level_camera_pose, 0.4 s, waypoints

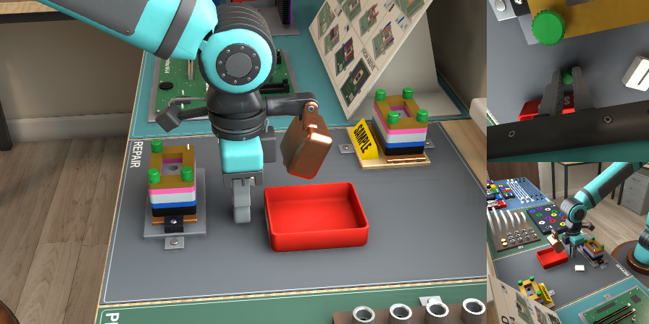R -18 489 641, 0 100 0, -10 0 100, 14. Camera 506, -2 55 84, 100 3 0
R495622410500600500490500600014

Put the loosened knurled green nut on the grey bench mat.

R495622410500600500490500600026
